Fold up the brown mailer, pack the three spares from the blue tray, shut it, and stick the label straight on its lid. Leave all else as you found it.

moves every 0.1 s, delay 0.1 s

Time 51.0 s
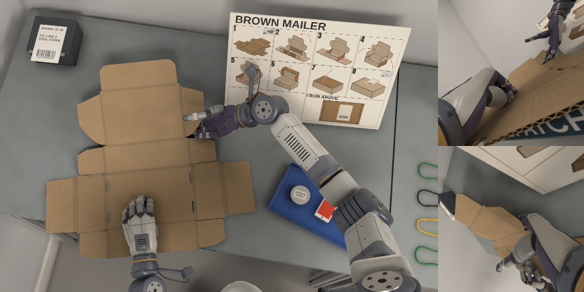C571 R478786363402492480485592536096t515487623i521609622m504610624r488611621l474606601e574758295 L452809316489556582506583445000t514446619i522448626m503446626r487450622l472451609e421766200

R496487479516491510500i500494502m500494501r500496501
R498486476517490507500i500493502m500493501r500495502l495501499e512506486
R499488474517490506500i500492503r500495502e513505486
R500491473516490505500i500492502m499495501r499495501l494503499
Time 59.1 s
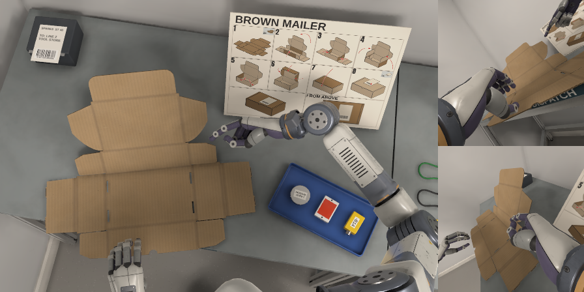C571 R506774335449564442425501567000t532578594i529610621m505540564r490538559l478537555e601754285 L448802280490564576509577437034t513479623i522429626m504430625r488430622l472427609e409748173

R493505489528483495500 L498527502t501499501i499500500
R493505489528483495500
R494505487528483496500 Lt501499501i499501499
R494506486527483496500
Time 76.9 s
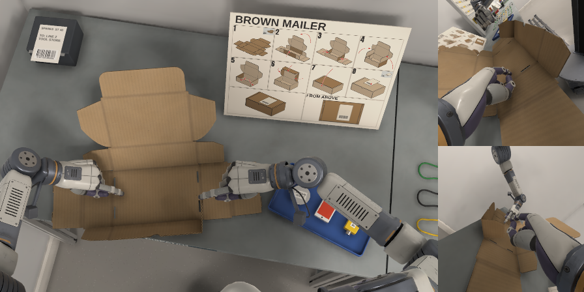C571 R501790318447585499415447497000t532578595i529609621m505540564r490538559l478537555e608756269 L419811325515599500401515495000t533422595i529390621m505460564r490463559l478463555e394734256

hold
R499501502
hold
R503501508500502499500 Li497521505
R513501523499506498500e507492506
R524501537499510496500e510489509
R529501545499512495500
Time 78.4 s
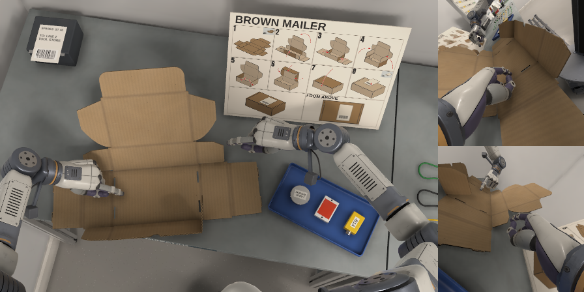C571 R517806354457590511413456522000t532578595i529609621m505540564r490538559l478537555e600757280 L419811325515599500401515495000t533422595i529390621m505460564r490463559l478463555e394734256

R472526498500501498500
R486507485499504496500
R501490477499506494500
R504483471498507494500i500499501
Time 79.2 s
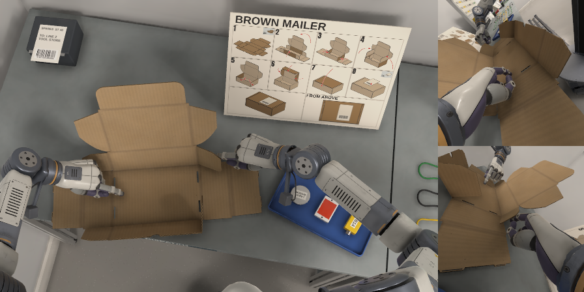C571 R509804338470595512413468536000t532578595i528609622m505540564r490538559l478537555e606757272 L419811326515599500401515495000t533422595i529391621m505460564r490463559l478463555e394734256

R474488480495511491500i501502499
R470490485495512490500
R467494493496511491500
R465499502497509494500 Li497519504
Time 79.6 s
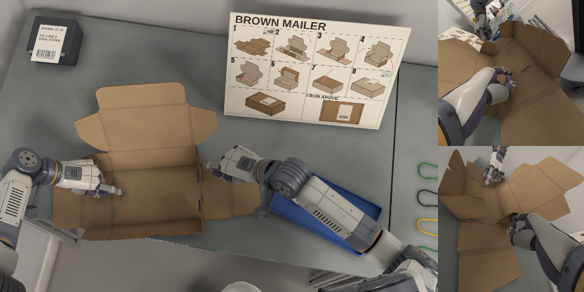C571 R499800331483598510416481551000t532578595i528609622m505540564r490538559l478537555e592766266 L419811325515599500401515495000t533422595i529391621m505460564r490463559l478463555e394734256

R467505510498507496500i501502499
R471511516498506497500i501502499
R476515517498505498500
R483515514499504499500i501502500
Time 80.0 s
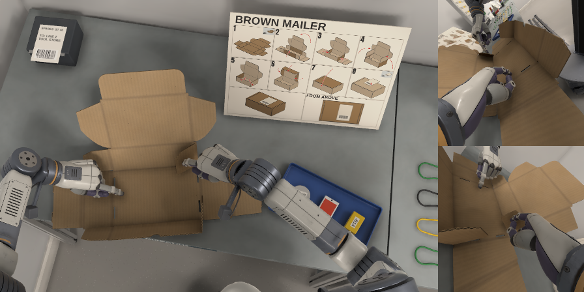C571 R488803336488599508420486559000t532578595i529610621m505540564r490538559l478537555e577769269 L419811325515599500401515495000t533422595i529390621m505460564r490463559l478463555e394734256

R494509507
R508496496501498500500i500501500 Li497520505
R520486487501495501500i499501500
R526483485501494501500
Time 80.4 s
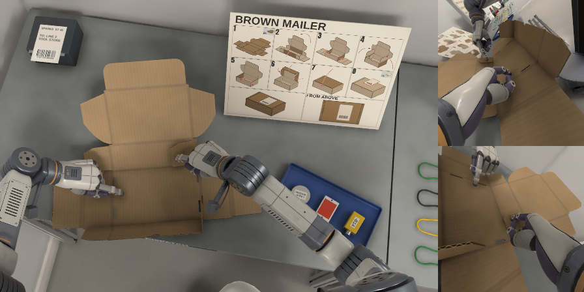C571 R490802335488599509420485558000t532578595i530612621m505540564r490538559l478537555e580769268 L419811325515599500401515495000t533422595i529390621m505460564r490463559l478463555e394734256

R528481487501494502500
R527475491501495502500i500498500
R525466494500496502500i500499500
R522456495500496501500i500498500
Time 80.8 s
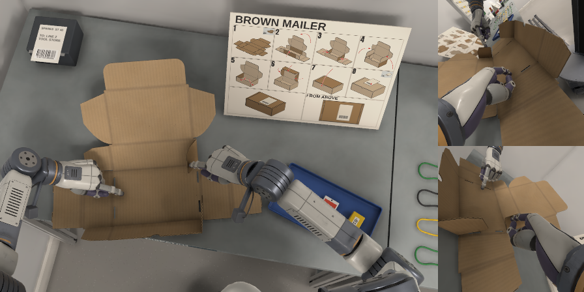C571 R499793330485598510417482552000t532578595i529611621m505540564r490538559l478537555e594765267 L419811325515599500401515495000t533422595i529390621m505460564r490463559l478463555e394734256

R516457497501497501500
R508473499
hold
R499501502499500500500 Li497519505
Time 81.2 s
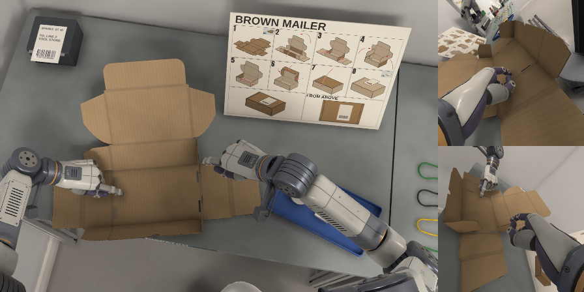C571 R505780329483598511415480549000t532578595i529610621m505540564r490538559l478537555e599761270 L419811325515599500401515495000t533422595i529390621m505460564r490463559l478463555e394734256

hold
hold
R516511492498506498500e508501479
R533521481497512496500
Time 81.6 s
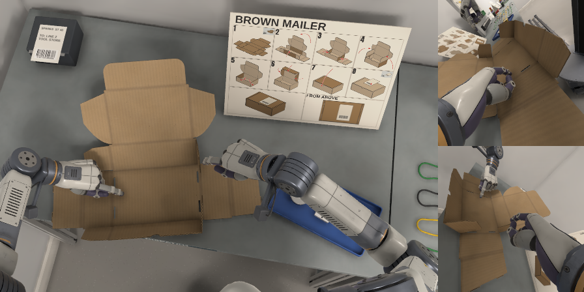C571 R507781328483598510416481551000t532578594i529610621m505540564r490538559l478537555e600761268 L419811326515599500401515495000t533422595i529390621m505460564r490463559l478463555e394734256

R543530475496516495500
R540534478497515495500 Li496520506
R529544485497511496500
R516551492498506497500
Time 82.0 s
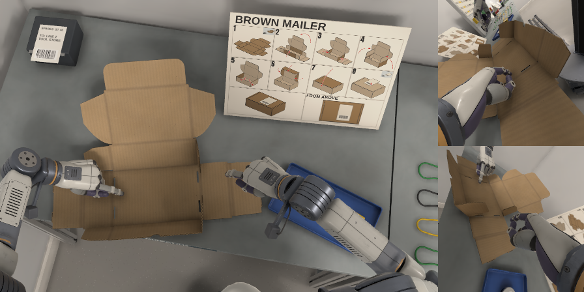C571 R523794319491599508427488568000t532578594i529610621m505540564r490538559l478537555e608759248 L419811325515599501401515495000t533422595i528391622m505460564r490463559l478463555e394734256

R505547498 Li497520505
R501537500
R499525501 L496509499
R499517501 L496508499i497521504
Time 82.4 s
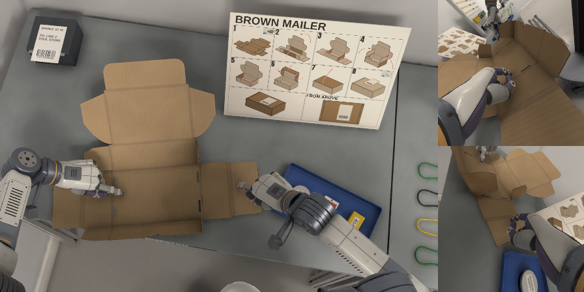C571 R525810318492599507428489569000t532578594i529610621m505540564r490538559l478537555e607760244 L419811325515599500401515495000t533422595i528391622m505460564r490463559l478463555e393734256

L496506499
R499506501 L495505499500499505500
R499505507499497498500 L494506496500497505500i499517503
R500505513499494498500 L495507490500494504500i499515503
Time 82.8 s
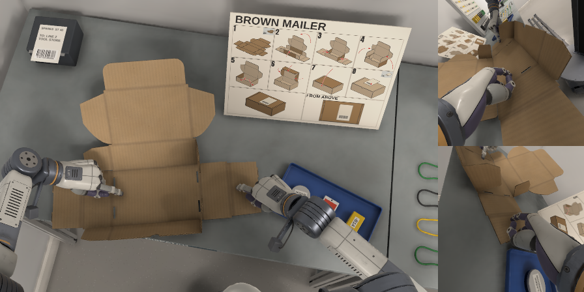C571 R525811318491599508428488568000t532578594i530612620m505540564r490538559l478537555e608759244 L419810325514599501401514494000t533422595i527395623m505460564r490463559l478463555e392733254

R501504518499492498500i499497502 L496508484500492504500i499514503
R501504521498491498500 L498508480499490503500i500513503
R500504524498489498500i497496502 L500508477499490503500i502512502e483495470
R500504525499489498500 L501509476499489503500i502511502
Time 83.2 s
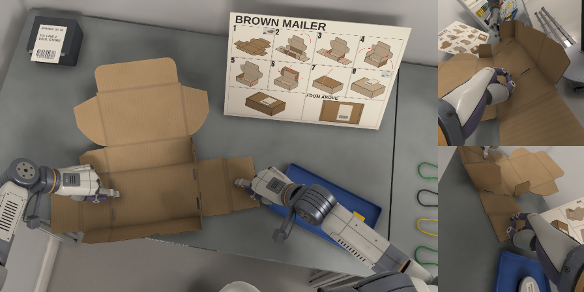C571 R524811324490599507421487560000t532578594i531613620m505540564r490538559l478537555e611756257 L419810320513599503403513482000t533422595i525396623m505460564r490463559l478463555e386732244

R499505525499489498500i496495502 L502508476499489503500
R498505523499490498500i496494502 L502508477499490503500i503510502
R498504521499491497500 L502508479499492503500i504509502
R499504517499493497500i495494503 L502508483498494503500i504508502
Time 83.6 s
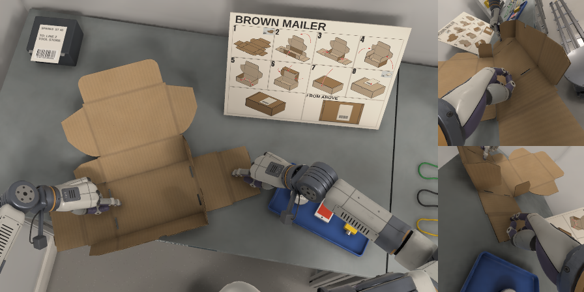C571 R523811333488599506413487547000t532578594i531612620m505540564r490538559l478537555e612753270 L420810312512599505406513468000t533422595i525395623m505460564r490463559l478463555e381730233

R500505512499496497500 L501508489498496503500i505508502
Ri495493503 Li504507502
Ri496494502 Li504506502
Li504506502
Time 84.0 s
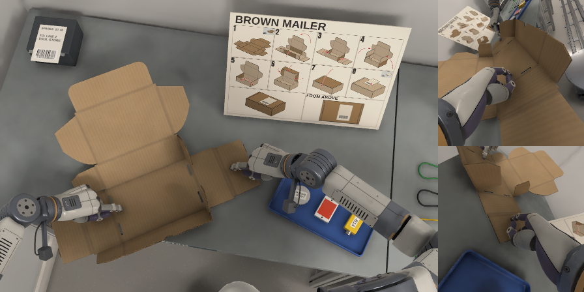C571 R523811336488599506410487542000t532578594i529612621m505540564r490538559l478537555e612752273 L420810310512599505408513462000t533422595i528393622m505460564r490463559l478463555e380729230

Ri496494502 Li504505502
R502493502i496492503 Li504505502
R502472501 Li503505501
R500452502 Li502505501
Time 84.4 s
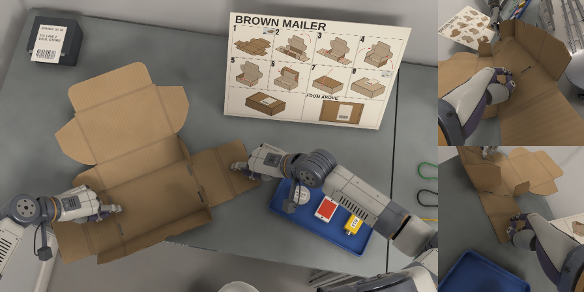C571 R524807336490599505410489542000t532578594i526605623m505540564r490538559l478537555e613751273 L420811310512599505408513462000t533422595i531392622m505460564r490463559l478463555e380729230

R497443500i502502499 Li501505501
R488448496499502499500i503505498 Li500504502
R474461490498506498500i503505498e482512508 Li500504502
R458475484498509498500
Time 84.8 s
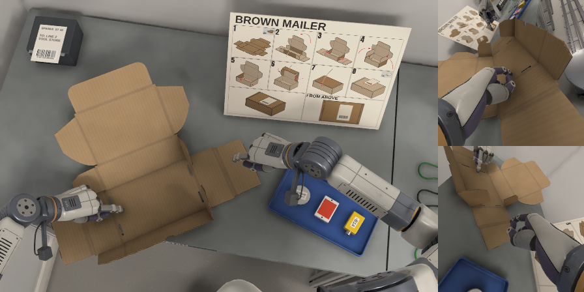C571 R521788335491599505411490544000t532578594i528608622m505540564r490538559l478537555e613749278 L420811309512599505408513462000t533422595i530391622m505460564r490463559l478463555e380729230

R450488481498511498500
R447494480498511498500 Li500504501
R446497479498511497500 L501506497i500504501
R446497479498511497500
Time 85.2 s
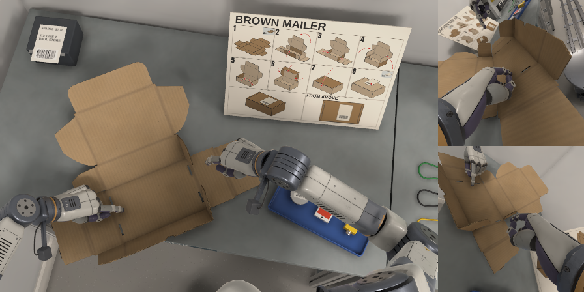C571 R502783328494600503418494557000t532578594i529609621m505540564r490538559l478537555e592762279 L420811309512599505408513462000t533422595i530391622m505460564r490463559l478463555e380729230

R446498479498512497500 Li500503501
R448502480498511498500
R449508480499511498500e448509497
R459523484499509498500e466504499
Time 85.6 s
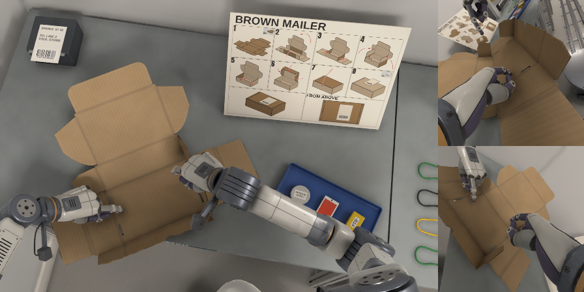C571 R478784318499600500429499571000t532578594i529610621m505540564r490538559l478537555e569768277 L420811309512599505408513462000t533422595i529390621m505460564r490463559l478463555e380729230

R474539490e485503495
R489550496500502499500e500504488
R497551499500501500500e506504486
R500542500e506503490 L501493498i500504502
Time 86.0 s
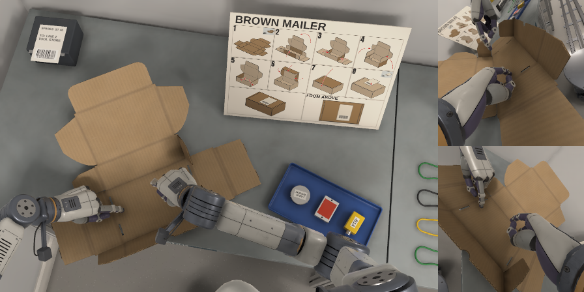C571 R471800315501600500433500574000t532578594i529610621m505540564r490538559l478537555e565769274 L420811309512599505408513463000t533422595i529390621m505460564r490463559l478463555e380729230

R501530500 L501472498
R500520501 L500451500
R500516500 L499440500i500498499e484468490
R501515499 L499447495501496506500i500497498
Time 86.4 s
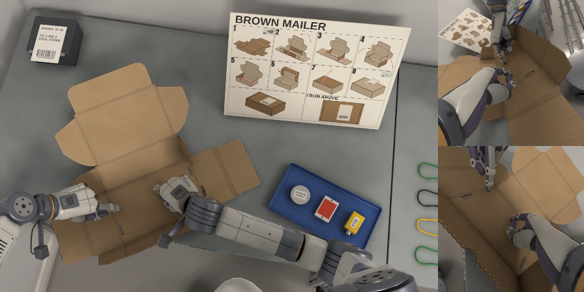C571 R470809316499600501433498574000t532578594i529611621m505540564r490538559l478537555e566770272 L420795309510599504408510463000t533422595i529393623m505460564r490463559l478463555e375721227

R502514499 L498461489503490513500i500497499
L498477486505485519500
L497488486506483521500i500499500
L498495485507483521500
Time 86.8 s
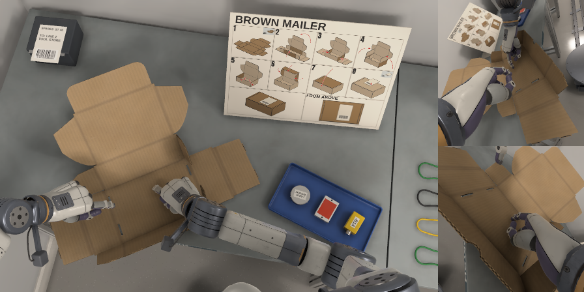C571 R470810316496600503433496574000t532578594i529614619m505540564r490538559l478537555e567770271 L419783303485598510415493448000t533422595i529390622m505460564r490463559l478463555e371710218

Ri500494502 L498497485507482521500
L498498485507482522500
Ri501494503 L496498485507481524500
Ri500491504 L495498484508480524500
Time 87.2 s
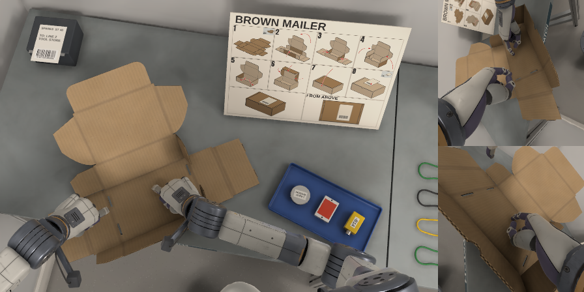C571 R470810316496600503433495574000t532578594i529615619m505540564r490538559l478537555e567770271 L417781297458590512432478430000t533422595i529390622m505460564r490463559l478463555e371711215

Ri500490505 L492500478509485515500
Ri500490504 L488505471510493503500
Ri500489504 L485509469507503489500
Ri499489504 L487510475503512479500
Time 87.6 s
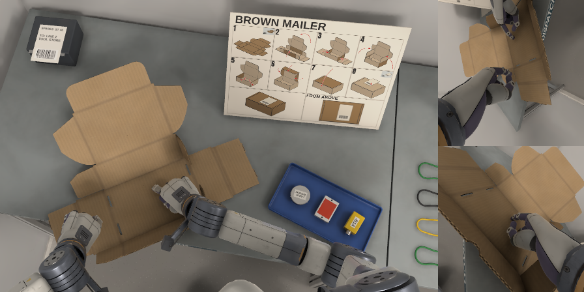C571 R470810316496600503433495574000t532578594i530614620m505540564r490538559l478537555e567770271 L413782286447583516446481418000t533422595i529390622m505460564r490463559l478463555e371707205

L490508485501514479500
Ri499488504 L493505493501510485500
Ri499487505 L496504497500507489500
Ri499486505 L496504497500506490500
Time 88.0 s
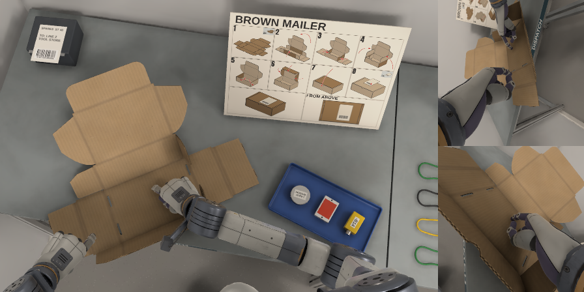C571 R470810316496600503433495574000t532578594i529614620m505540564r490538559l478537555e567770271 L412784281468592523432495426000t533422595i529390622m505460564r490463559l478463555e370695196

Ri499486505 L495504496500506491500
L496504496500506491500
L497504497500506491500
Ri498486505 L497504497500505493500
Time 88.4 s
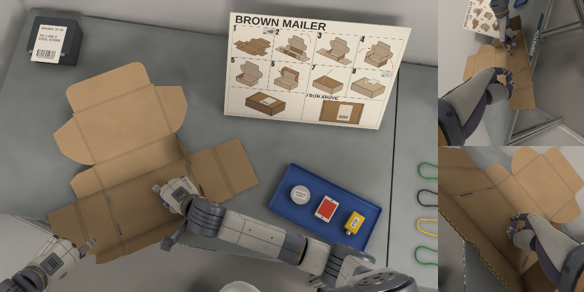C571 R470810316496600503433495574000t532578594i529613620m505540564r490538559l478537555e567770271 L411786280482595525426504432000t533422595i529390622m505460564r490463559l478463555e371692194

Ri498485505 L497503498501504494500
L497503498500504494500
L496503498500504494500
L497503498500504494500
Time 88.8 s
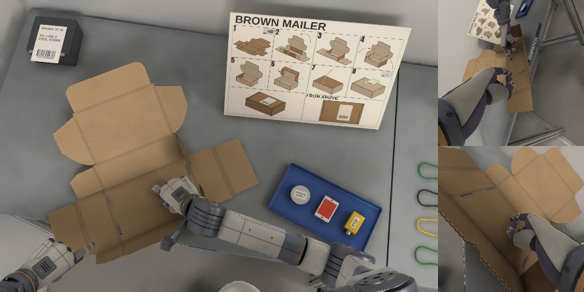C571 R470810316496600503433495574000t532578594i529612621m505540564r490538559l478537555e567770271 L410787278492596526423511437000t533422595i529390622m505460564r490463559l478463555e371692193

Ri498485504 L498503499500504494500
L498502499500504494500
Ri498484504 L498502499500504494500
Ri498483504 L498502498501503494500
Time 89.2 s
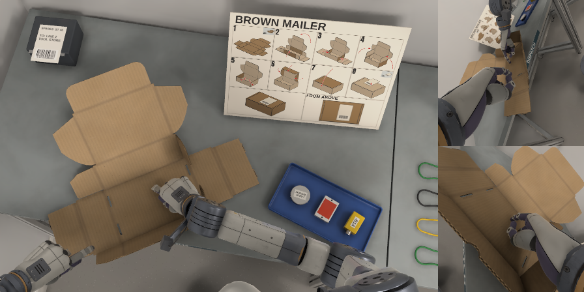C571 R470810316496600503433495574000t532578594i529612621m505540564r490538559l478537555e567770271 L409788277501596527421517441000t533422595i529390622m505460564r490463559l478463555e371692193

L498503498501504493500
Ri498482505 L497504497500505492500
L496505496500507491500
Ri498482505 L496505496500507491500
